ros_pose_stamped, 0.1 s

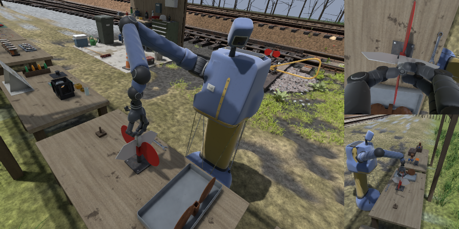R 724 -156 254, 0 0 -100, -99 -12 0, 6, tips 0 -17 158, 15 12 161, -15 12 161. Base. Camera 1203 503 945, -63 -54 -56, -68 73 6
pose: {position: {x: 0.7244, y: -0.1563, z: 0.2536}, orientation: {x: -0.750, y: 0.662, z: -0.001, w: 0.001}}
gripper: {position: 0.0059}
thumb: {thumb_x: 0.0000, thumb_y: -0.0166, thumb_z: 0.1578}
index: {index_x: 0.0152, index_y: 0.0120, index_z: 0.1606}
middle: {middle_x: -0.0152, middle_y: 0.0116, middle_z: 0.1609}
base: {forward: 0.0000, left: 0.0000, turn_left: 0.000}

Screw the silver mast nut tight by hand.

pose: {position: {x: 0.7260, y: -0.1589, z: 0.2521}, orientation: {x: -0.583, y: 0.812, z: -0.001, w: 0.001}}
gripper: {position: 0.0000}
thumb: {thumb_x: 0.0000, thumb_y: -0.0131, thumb_z: 0.1556}
index: {index_x: 0.0152, index_y: 0.0063, index_z: 0.1571}
middle: {middle_x: -0.0152, middle_y: 0.0048, middle_z: 0.1575}
base: {forward: 0.0000, left: -0.0001, turn_left: 0.000}
